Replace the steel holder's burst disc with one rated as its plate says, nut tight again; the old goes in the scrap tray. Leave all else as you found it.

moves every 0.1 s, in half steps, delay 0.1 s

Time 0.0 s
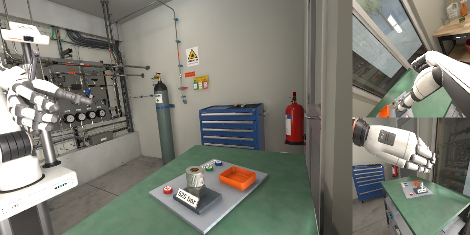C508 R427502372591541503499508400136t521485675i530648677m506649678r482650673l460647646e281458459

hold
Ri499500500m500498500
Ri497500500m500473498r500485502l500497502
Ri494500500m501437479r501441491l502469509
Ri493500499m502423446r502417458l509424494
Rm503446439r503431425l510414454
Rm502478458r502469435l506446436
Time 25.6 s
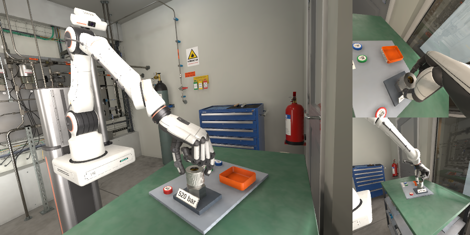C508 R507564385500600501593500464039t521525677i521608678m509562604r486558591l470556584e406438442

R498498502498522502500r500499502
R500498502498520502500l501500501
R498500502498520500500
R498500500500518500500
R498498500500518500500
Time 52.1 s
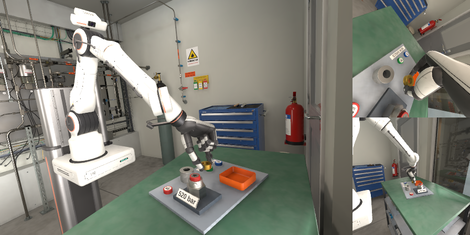C508 R521573413524595478565501576022t521536676i521594678m509564590r486560580l469559573e420444438

R510548524501494496500
R503532509
R498518500
R496510499
R498504500
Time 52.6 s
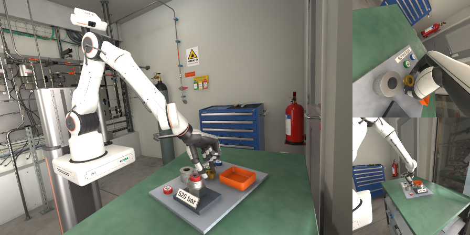C508 R523584418526594479562500578022t521536676i521594678m509564590r486560580l469559573e426447436

R498502500
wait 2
Rt501509498i502491498m500500499
Rt500503500i500497500m500500499
R498496500t500499500i500501500m500500501
R498492500t500499500i500501500m500500501
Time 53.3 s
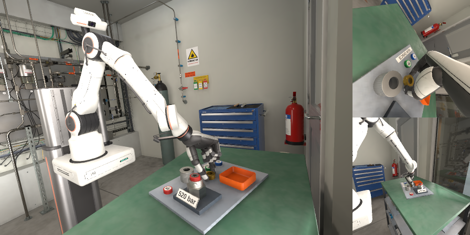C508 R523584418526594479562500578023t521535676i521595678m509564589r486560580l469559573e426447436

R498482500t500498500i500502500
R496470497t500498500i500502500
R490450488500504500500
R481434472500506500500t501500500i500503500m500499506r500497504l501498505
R468430450500510500500t500501500m500499508r500497509l500498504
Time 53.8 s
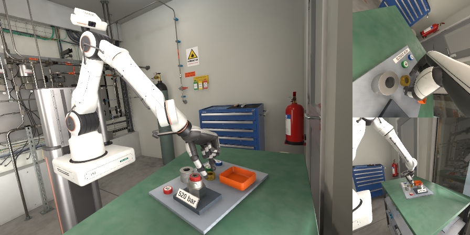C508 R522576416526594478564500577027t521532676i521598678m509564590r486560580l469559573e419443438

R460434430500514500500m500499506l501497505
R455442419500516500500m500497506r500500503l501499506
R454454415498516500500m500498506r500500503
R455468419498516500500t500499500r500500503l500500505
R460480428498514500500m500500503
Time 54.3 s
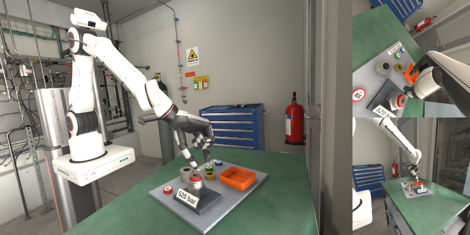C508 R512561396524594475573499568025t521533676i521600678m509560601r486557589l470556582e408439438

R472496450498510502500m500501503r500500503
R483508473498506502500r500500503
R492510488l501500501
R496506497m500501501
hold
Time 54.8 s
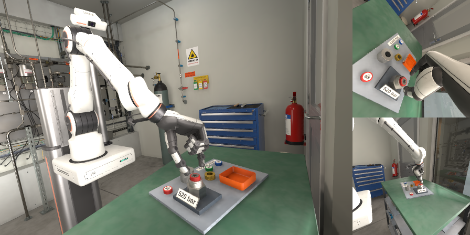C508 R506561386523594473577500563027t521533676i521600678m509561605r486557594l470556585e407439436

hold
hold
hold
hold
R498508500t500504500i500494500
R496520499
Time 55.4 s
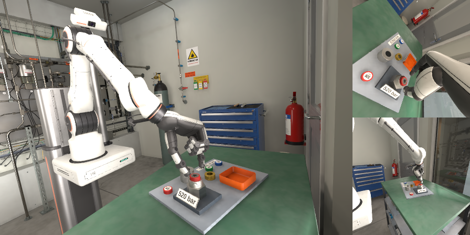C508 R506562386522593472577500563026t521533676i521599678m509561605r486557594l470556585e407439436

R496526501t500504500i500494500
R496524501t500503500i500494499
R498516500t500503501i500494500
R498510500t500503500i500495500
Rt500504500i500501500
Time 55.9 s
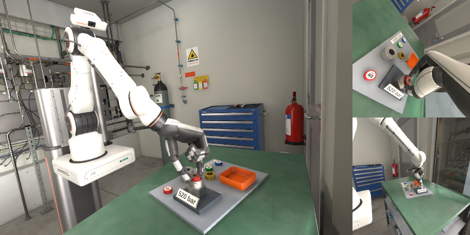C508 R506568386523593472577500563016t522539677i521591678m509561605r486557594l470556585e409440434

Rt500506500
Rt500501500i500498500
R498502502t500503499i501493499m500500498r500500498l500500498
Rt500505498i501490498m500499495r500500496l500500496
R498498502t501508498i502490498r500500496l501500496
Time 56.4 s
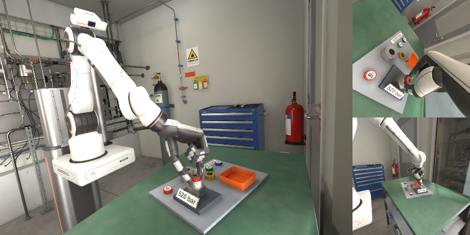C508 R506568386523593472577500563014t521540677i522590678m509561603r486557592l470556583e409440434

R498490502m500500495r500500496l501501496
R500480502t501509498i501491498m500500495r500500496l501501496
R506470503500496500500t501506499i500493498r500500496
R526472513500488500500t501504499i500496499m500500496r500501496l500501497
R548480525500478500500m500501497
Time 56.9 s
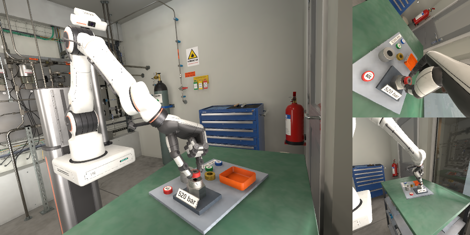C508 R509563388524593473575500566014t521540677i522589678m510561596r486557585l470557577e409440435

R565494534500470500500t501506499i501495499r499502498
R575504538500466500500t501507499
R577512538500466500500t501508498i501493498m499501499r499502498l500501499
R577514538500466498500t501508498i501492498m500501497r500502498l500501498
R575518538500468498500t501509498i501491498m500501497r500501497l500501498
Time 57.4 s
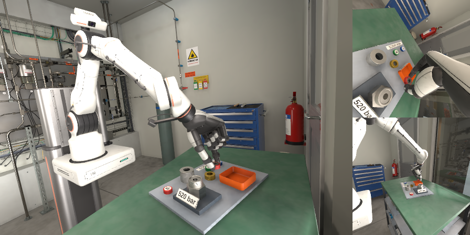C508 R529564398530594481551501586015t522540677i522589678m509563593r486560583l469559575e424448429

R575522538500468498500m500501497r500501497l500501498
R565526534502472498500
R552526526502476498500m500500498l500500499
R534524516500484498500
R517518509500492498500
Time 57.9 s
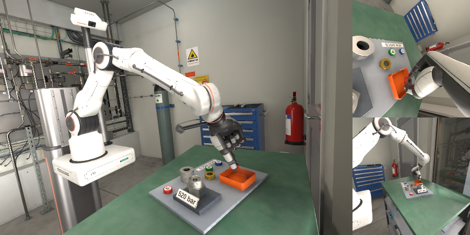C508 R546572406533594490529501596015t522540677i522589679m509564589r486560580l469559573e440461425

R506510503
Rt501508499i501493498r499501499
R496498499t501505499i500495498m500500501r499500500
R496498499500500498500t501504499i500496499m500499503r500499502l501499502
R498498500m500499505r500499504l501499503
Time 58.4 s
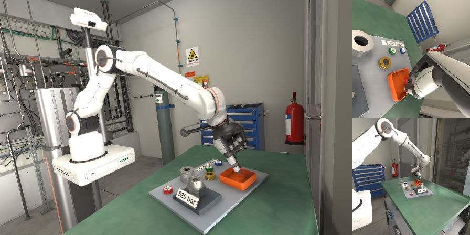C508 R547574407534594490527500596015t522540677i522589678m510563590r485560580l469559573e441463425

Rm500499505r500499504l501499503
Rl501499503
hold
R498500500
R496508501
R494518501
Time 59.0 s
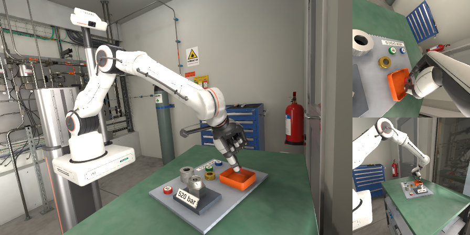C508 R547574407534593490527500596014t522540677i521590679m510562595r486559585l469557577e441463425

R492528501
R492534499
R496530499
R498522500
R498514500
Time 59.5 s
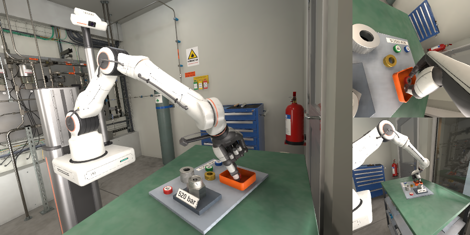C508 R546582407534594491527500596015t522540677i521590679m510562595r486559585l469557577e443466423

R496506501
hold
R498502500t500504499m499500501r500500501
Rt500505499i501494498
Rt500506499i501493498m500501500r500500499l501500499
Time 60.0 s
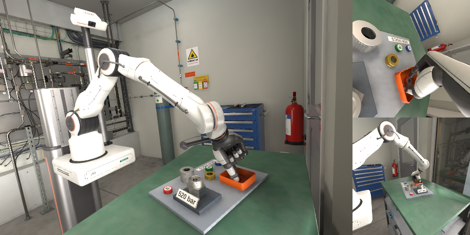C508 R546584407534593490527500596014t522540677i521590678m509562595r486559585l469557577e444466423

Rt500505499i501494499m500501499
R498500500t500502500i500498500m500500499r500500499l500500499
R498498500t501499500i500501500m500499500r500500501l500500501
R498496500t501499500i500502500
R498492500t500498500i499503500m500500501
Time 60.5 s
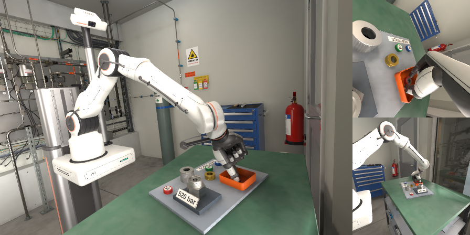C508 R546584407534594490527500596016t522539677i522591678m509562595r486559585l469557577e443466423

R498482502t500497500i499503500
R496470501t500494500i500507500m500500502r500500501l500500501
R488456500500502500500t500494500i500508500m500500503r500498504l500500502
R472446497500506500500t500497500m499502505r500497505
R444448494500516500500m499502505r500498504l501500502
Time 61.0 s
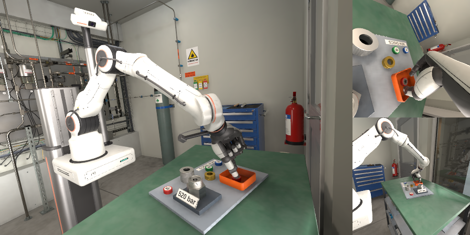C508 R544575407534593490529500596027t522533677i521600678m509562598r486557589l469557579e439460425

R416456491502524502500m500500503r500500503l501500502
R400466488502526502500m500500503r500500503l501500502
R396476490502528502500m500500503r500500503l500500502
R394484489502528502500m500500503r500501502l500500502
R394490489501528504500r500501501l500499502
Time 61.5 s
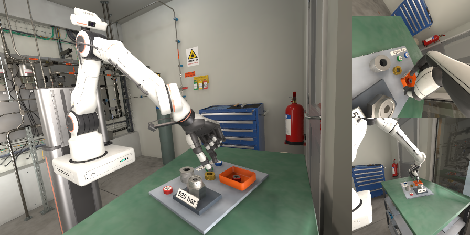C508 R518566404530594482552499585028t522533677i521601679m509563603r486557594l469557582e417444433

R394498489501528504500m500499502
R396504490501528504500l501499501
R398512490501528504500l501499501
R400524490501526504500
R418536492501520504500
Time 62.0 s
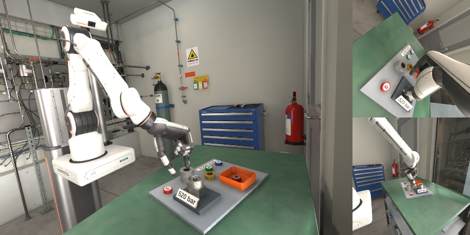C508 R490569401523594477573499569027t522533677i521601679m509562605r486557594l470555584e400436442

R438546493499516504500
R464542496500510502500
R484530499500506502500
R496516499
R498508500
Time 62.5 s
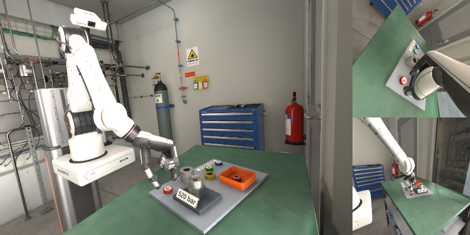C508 R481578400520595475579500562027t522533677i521601679m509562605r486557594l470555584e399436441

hold
hold
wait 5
R500500502
hold
R500500500
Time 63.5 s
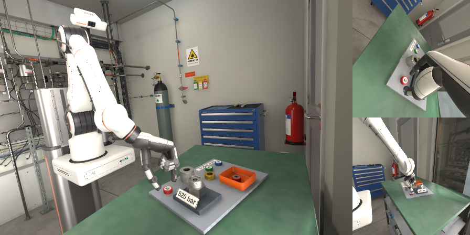C508 R481578400520595475578500562027t522533677i521601679m509562605r486557594l470555584e400436440

hold
hold
R500508502t500503500i500495500
R501520504t500505500i500493500
R501526504t500505500i500493500
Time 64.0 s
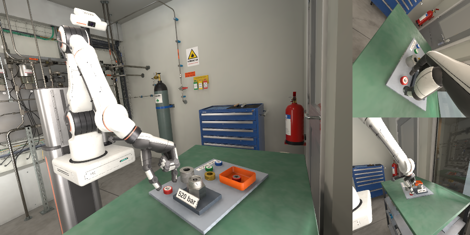C508 R481580400520595475579500562025t522534677i521599679m509562605r486557594l470555584e401437439

R502524502t500505500i500493500
R500516500t499504500i500493500
R500510500t499504500i500492500
Rt500505500i501492500
Rt501503499i501495498
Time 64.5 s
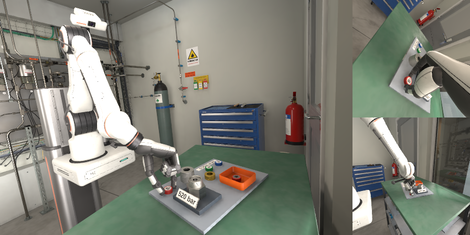C508 R482584400520595475578500562015t521540677i521590679m509562605r486557594l470555584e404438436

Rt501506498i501493497m500500496r500500496l500501497
Rl501500496
Rt501509498i501490498m500500495r500500496l501501496
R496498499t501511498i502488498m500500495r500500496l501501496
R498492500r500500496
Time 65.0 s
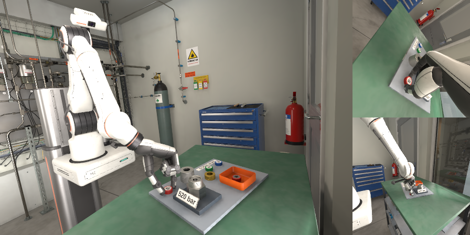C508 R482584400520595475578500562014t521540676i522589678m509562601r486557590l470556581e404438436

R500480498t501511498i502488497m500500496r500501496l500501497
R505466497t501508499i501492498m500500496r500501496l500501497
R514452490t501506499i501494498m500500496l500501497
R525444484r499502498l500500499
R538440478500498500500t501507498i500494498m499500500r499501500l500500501
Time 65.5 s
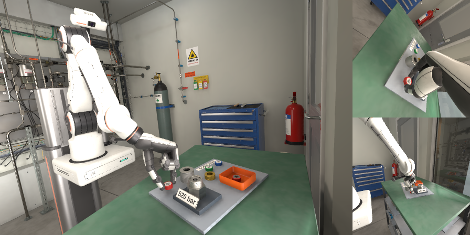C508 R484576399520595475578500562014t521540677i522588679m509562594r486558584l470558575e400436441

R550438472t501508498m500500501
R556440469t501509498i501493498
R559444466i501491498m500500499r500501499l501500500
R556458469t501510498m500501498r500501498l501500498
R550470472t501511498i501490498m500501497r500501497l501501498
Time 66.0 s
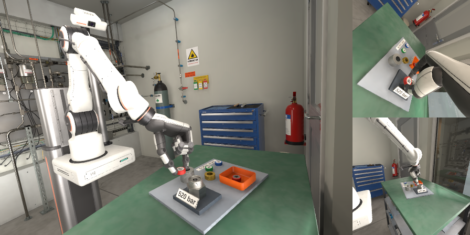C508 R499561390520595475578500563014t522540677i522589679m509562594r486559584l469558576e403437439

R536488480500498498500i502489497m500501497r500501497l500501497
R523502486i502488497m500501497r500501497
R509506494
R500502498t501510498i501490497
Rt501509498i501491498
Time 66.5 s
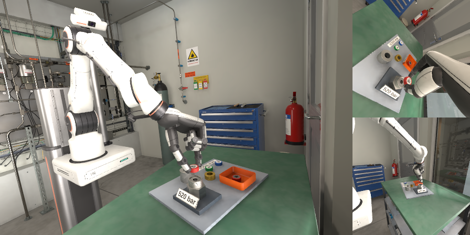C508 R506559386520595476577500563015t522540677i522588679m509564590r486560580l469559573e407439436

Rt501506499i501494499m500499501r500500501l501500501
R498498502m500499503r500499503l501499503
Ri501494498m500499505r500499504
Rl501499503
hold
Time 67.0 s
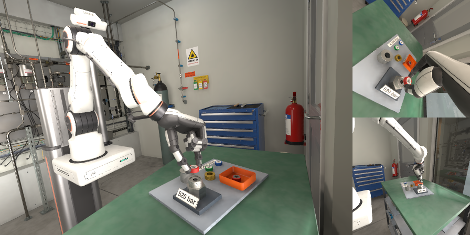C508 R506560386520595475577500563015t522540677i522589679m510563593r486559583l469558575e407439436

hold
R498508500t500507498m499499502r500500501l500499501
R500518500
R500524498
R500526498
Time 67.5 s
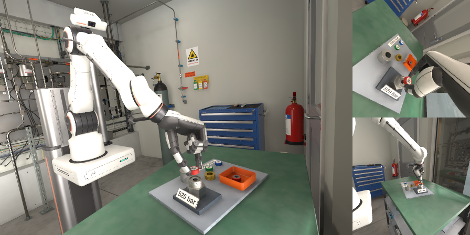C508 R506562386520595476577500563014t522540677i522589679m509562596r486559585l469557577e409440434

R498522500
R498516502
R498506502
R498504500
hold
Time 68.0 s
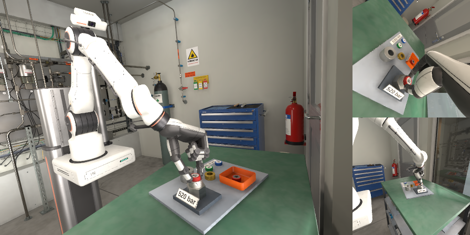C508 R507567386520595476577500563014t521540677i522589679m509562596r486559585l469557577e411441433

Rt501507499i500493498
Rt501508499i500492498m500501499l501501500
Rt502509498i501491498m500501498r499500498l501501499
Rt501507499i501493499r500500498
Rt500502499i500498499m500499500r500500499l500499500
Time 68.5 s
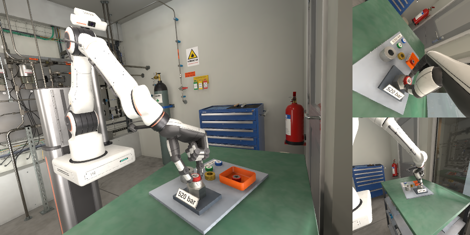C508 R506567386520595475577500563014t522541677i522589679m509563595r486559584l470558577e411441433

R498498502t500499500i500501500m500499502r500500501
R498496502t500498500
R498492500t500498500i500502500r500500501
R498482500t500498500i499502500
R499474504t500495500i499507500m500500501r500500502l500500502
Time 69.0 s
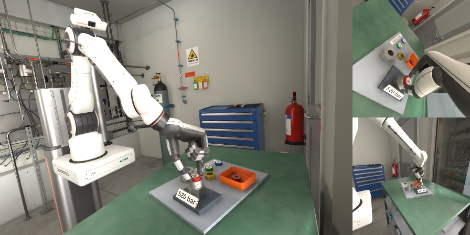C508 R506566386520595475577500563018t521538677i522591679m509562596r486559585l469557577e410441433

R508470522500496500500t500491500i499512500m500500503r500500503
R520472546500492500500t500490500i500513499m500501505r500500504l500500502
R536486571498486500500t500494500i500508499m500502505l501500502
R545506589498484500500m500500503r500500503l501500502
R547526592500482500500m500500503r500500503l501500502
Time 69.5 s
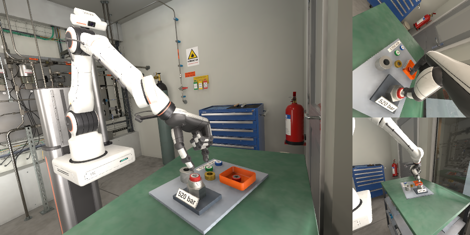C508 R513561398522595476572501569035t521527677i521605678m509563602r486559589l469556580e409439438

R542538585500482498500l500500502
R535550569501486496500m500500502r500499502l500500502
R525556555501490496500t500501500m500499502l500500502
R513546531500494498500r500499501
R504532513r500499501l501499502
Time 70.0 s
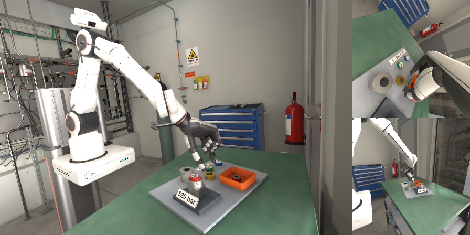C508 R523574417525594478563501578034t521528677i521605678m509562605r486558593l469556583e420443439

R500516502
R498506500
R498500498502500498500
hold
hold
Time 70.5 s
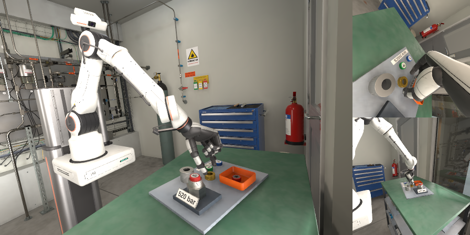C508 R524577418526594479563500578034t521528677i521605678m509561605r486557594l470555585e422445438

hold
hold
R496500501t500502500
R496510499t500506500i500495500
R494520497
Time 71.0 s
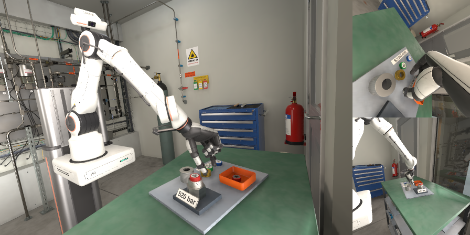C508 R523578418526594479563500578032t521530677i521604678m509561605r486557594l470555585e422445437

R494526497t500506500i500495500
R496524499t500505500i500495500
R498518502t500505500i500495500
R498510500t500505500i500495500
R496504499t500505500i500495500
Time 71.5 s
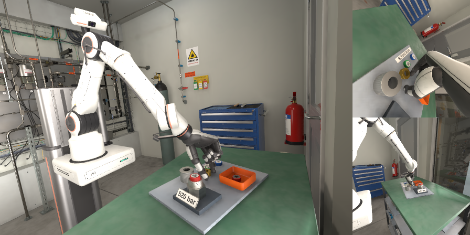C508 R523584417526594479563500578019t521539677i522597678m509561605r486557594l470555585e426447435

Rt500505500i500495500
Rt500505500i499500500
Rt500505500i500501500
Rt500505500
Rt500505500
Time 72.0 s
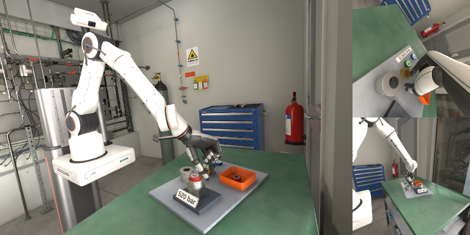C508 R523584417526594479563500578011t522546677i522595678m509562606r486557594l470555585e426447435

Rt500505500
Rt500505500
Rt500505500
Rt499505500
Rt499505500
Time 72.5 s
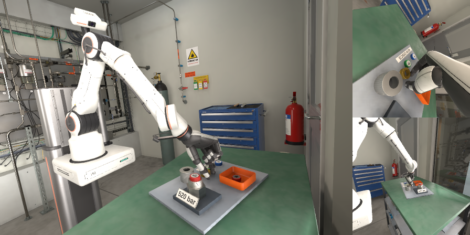C508 R523584417526594479563500578003t522554677i522595678m509562606r486557594l470555585e426447435

Rt500505500
Rt501502499i500496499
Rt501505497i501492498m500500497r500500498l500501498
R496498501500498500500t501509496i501487497m500499495r500500496l501500496
Rt501510496i501488497r500500496l501501496
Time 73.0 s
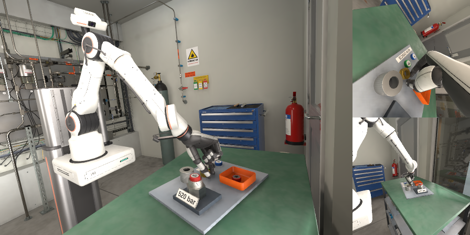C508 R523584417526594479562500578000t522562675i523588677m509561603r486557592l470556583e426447435

Rt500505499i500494499m500500495r500500496l501501496
R498498500t500498501i500502501m500500495r500500496l501501496
Rt499497501i499503501r499500496l500501497
Rt499493503i499504502m499501508r499500506l500499506
Rt499496502i499501501
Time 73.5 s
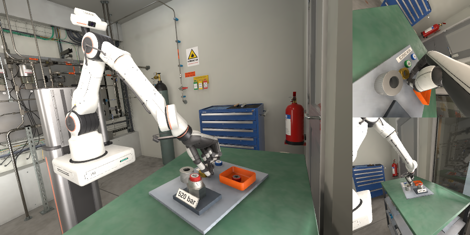C508 R523584417526594480562500578000t522562675i522587677m509561598r486557587l470557579e426447435

Ri500499501
Ri500496500
Ri500496500
Ri500495500
Ri500495500
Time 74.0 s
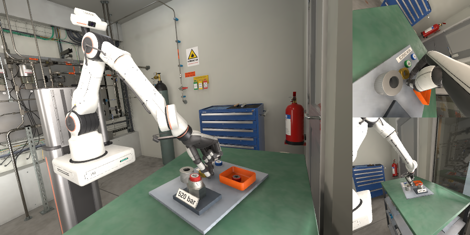C508 R523584417526594480562500578000t521560676i522583678m509562606r486557594l470556585e426447435

Ri500495500
Ri500495500
Ri501494500
Ri501494500
Rt501504499i501495498m500500499
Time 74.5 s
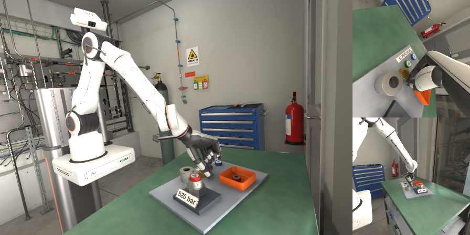C508 R523584417526594480562500578000t521559677i523578679m508562606r486557594l470556585e426447435

Rt501509497i502490496m500500496r500501496l500500497
Rt501508498i501492497m500499495r500500496l501500496
Rt500504499i500495499m500500495r500500496
Ri500496499r500500497l501500497
R498496500t500499499i500500499
